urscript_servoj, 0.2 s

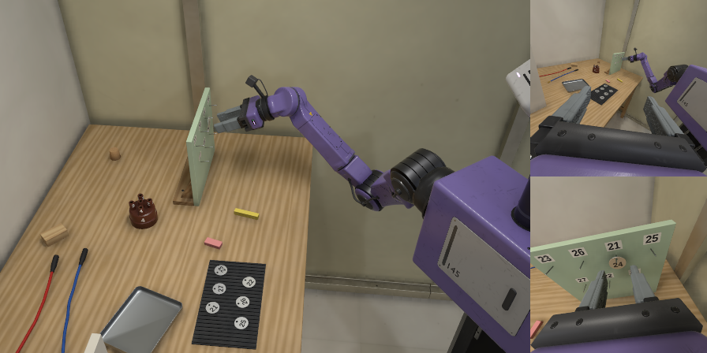R joints -19 33 -100 103 34 77 -43, 281 -791 180, 74 -54 -39, -59 -81 0, 42. L joints 137 38 31 90 60 -87 101, 511 95 322, -18 -97 -15, -98 18 6, 94. Torso joints 678. Base. Camera 798 331 1057, -38 -65 -66, -86 51 0
servoj([-0.3244, 0.5716, -1.7482, 1.7957, 0.5913, 1.3437, -0.7437]) # right
rq_move(141) # right
servoj([2.3931, 0.6685, 0.5463, 1.5622, 1.0500, -1.5235, 1.7567]) # left
rq_move(0) # left
set_torso([0.678])
set_base([0.000, 0.000, 0.0000])

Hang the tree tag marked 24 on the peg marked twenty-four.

servoj([-0.2849, 0.6127, -1.7954, 1.7328, 0.5679, 1.3073, -0.7256]) # right
set_base([0.000, 0.000, 0.0006])
